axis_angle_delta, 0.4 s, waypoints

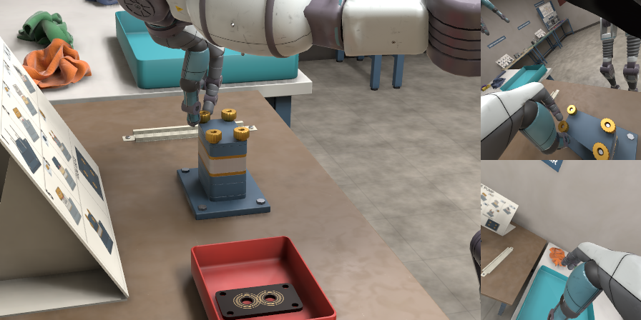R 545 -429 444, 0 0 -100, 100 0 0, 119, tips 21 -14 152, 30 130 154, 6 130 155. L 735 117 133, 0 2 -100, 49 87 1, 15, tips 21 -33 153, 23 -83 155, 9 -53 89. Camera 837 1342 585, -12 -91 -40, -99 13 1

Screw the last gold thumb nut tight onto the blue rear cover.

right position: 0.0 0.0 0.0; rotation: -0.94 0.25 -0.25 0.1
left position: 0.2 0.2 0.0; rotation: -0.02 -0.02 1.00 33.7; gripper: 1.5; thumb: 0.0 0.0 0.0; index: 0.0 0.0 0.0; middle: -0.1 -0.1 0.3
